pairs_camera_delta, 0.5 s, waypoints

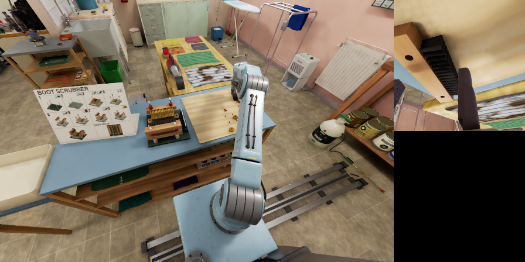R 258 -275 979, 0 42 91, -100 1 0, 70. Base. Head -19 52. Camera 666, 0 -62 -78

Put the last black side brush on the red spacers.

position x=+12 y=-21 z=+53 rotation rx=+6.6 ry=+0.0 rz=+0.0 | base forward=+0 left=+1 turn_left=+0.0
